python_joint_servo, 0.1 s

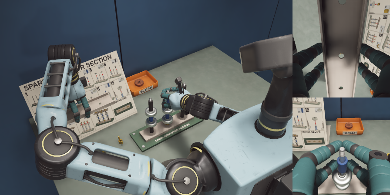R joints 31 8 -59 121 -22 -92 142, 497 19 193, 90 7 -44, 7 -100 0, 0, tips 19 -5 131, 19 8 131, -19 16 131, -19 -13 131. L joints 126 60 -114 87 -73 98 29, 495 364 276, 0 0 -100, 100 9 0, 50, tips 18 33 131, 19 -33 131, -19 -33 131, -19 33 131. Torso joints 725. Base. Camera -211 439 941, 67 -31 -68, -45 -89 -4
right.servo_j([0.535, 0.139, -1.030, 2.107, -0.390, -1.609, 2.479])
right.gripper.move(0.000)
right.move_thumb(0.019, -0.005, 0.131)
right.move_index(0.019, 0.008, 0.131)
right.move_middle(-0.019, 0.016, 0.131)
right.move_ring(-0.019, -0.013, 0.131)
left.servo_j([2.193, 1.044, -1.994, 1.510, -1.279, 1.714, 0.513])
left.gripper.move(0.050)
left.move_thumb(0.018, 0.033, 0.131)
left.move_index(0.019, -0.033, 0.131)
left.move_middle(-0.019, -0.033, 0.131)
left.move_ring(-0.019, 0.033, 0.131)
torso.move(0.725)
base.move(0.000, 0.000, 0.000)

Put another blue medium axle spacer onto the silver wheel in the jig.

right.servo_j([0.499, 0.165, -1.048, 2.089, -0.414, -1.560, 2.513])
right.move_thumb(0.019, -0.003, 0.130)
right.move_index(0.019, 0.005, 0.129)
right.move_middle(-0.019, 0.011, 0.129)
right.move_ring(-0.019, -0.007, 0.129)
left.servo_j([2.195, 1.044, -1.993, 1.510, -1.279, 1.716, 0.513])
left.gripper.move(0.035)
left.move_thumb(0.018, 0.014, 0.127)
left.move_index(0.020, -0.002, 0.121)
left.move_middle(-0.018, -0.002, 0.121)
left.move_ring(-0.018, 0.003, 0.122)
